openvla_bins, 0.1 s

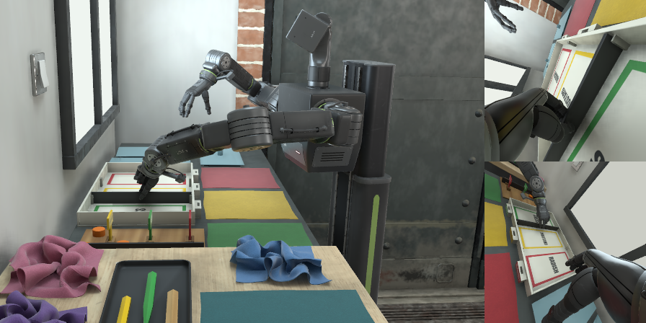R -153 -166 1797, -3 97 25, -75 14 -64, 81, tips 13 -10 103, 18 89 104, 3 90 105, -11 90 102, -24 88 86. L -285 97 1495, -48 84 27, 5 33 -94, 0, tips 12 -33 103, 19 -45 105, 5 -45 104, -9 -36 47, -18 -35 43. Base. Camera 501, 3 -97 -25

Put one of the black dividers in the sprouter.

128 128 128 128 128 128 255 128 128 128 128 128 128 128 128 128 128 128 128 128 128 128 128 128 128 128 128 128 2 125 142 139 130 121 132 129 121 133 128 128 128 128 128 128 128 128 128
